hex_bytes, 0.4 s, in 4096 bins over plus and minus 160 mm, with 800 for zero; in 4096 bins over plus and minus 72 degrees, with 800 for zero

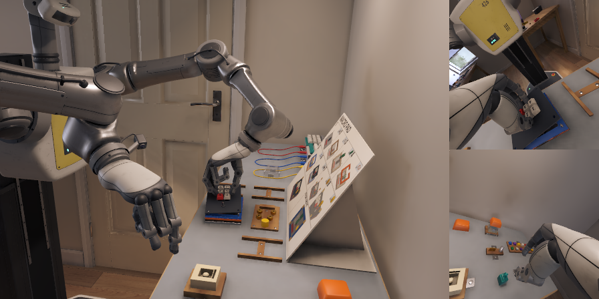R -89 318 508, 28 94 -18, 66 -32 -68, 19, tips 15 26 134, 16 76 136, 7 47 80, -11 44 71. L 8 410 931, 0 100 -1, 100 -1 -6, 28, tips 15 -29 134, 26 -74 135, 7 -72 135, -11 -46 60. Base. Camera 481, 1 30 95, 100 -2 0

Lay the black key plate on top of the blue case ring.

800800800800800800D0980080080080080080080080080080080080081581D83382B78781BDF87F07FF806800800800800800800800800800800800800
